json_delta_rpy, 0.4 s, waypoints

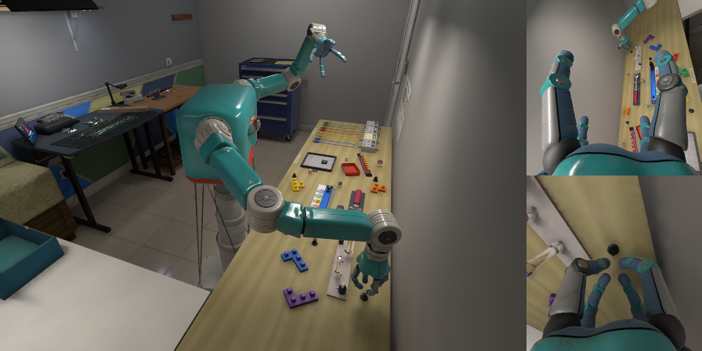R 510 -545 66, -1 0 -100, 8 -100 0, 21, tips 0 -17 123, 17 0 123, 0 17 123, -17 0 123. L 429 177 546, 20 -89 -42, -97 -24 5, 126, tips 0 73 123, 73 0 123, 0 -73 123, -73 0 123. Base. Camera 275 -1084 745, -8 85 -52, 100 9 -2

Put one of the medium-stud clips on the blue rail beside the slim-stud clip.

{"right": {"position": {"x": 3.0, "y": 5.9, "z": -45.9}, "rotation": {"roll": 0.2, "pitch": -0.3, "yaw": -2.0}, "grip": 0.16, "thumb": {"thumb_x": 0.0, "thumb_y": 0.1, "thumb_z": 0.2}, "index": {"index_x": 0.4, "index_y": 0.0, "index_z": 0.4}, "middle": {"middle_x": 0.0, "middle_y": -0.6, "middle_z": 0.1}, "ring": {"ring_x": -0.7, "ring_y": 0.0, "ring_z": 0.7}}, "left": {"position": {"x": -0.2, "y": 0.0, "z": 0.1}}}
